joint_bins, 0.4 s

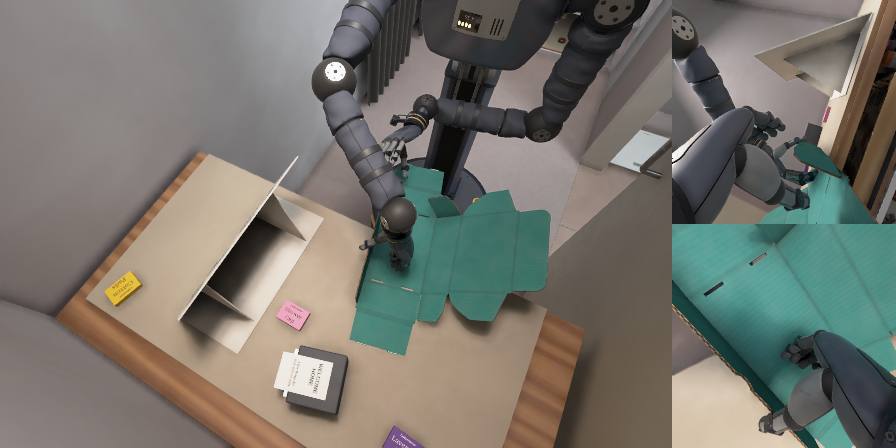R joints 75 5 -106 57 88 -67 -59, 568 -47 874, 23 -53 -81, -32 75 -58, 81, tips 15 -4 124, 21 90 126, 4 93 125, -13 91 122, -28 93 108. L joints 5 4 -84 93 -83 -77 52, 350 -98 910, 82 28 -50, -56 56 -62, 88, tips 15 5 124, 21 -98 126, 4 -98 125, -12 -99 121, -28 -98 105. Torso joints 798. Base. Camera 946 64 1782, -40 -24 -89, -41 91 -7

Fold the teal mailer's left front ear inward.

128 128 128 128 128 128 128 223 128 128 128 128 128 128 128 128 128 128 128 128 128 128 128 132 112 122 105 122 139 161 233 128 128 128 128 128 128 128 128 128 128 128 128 128 128 128 128 128 128 128
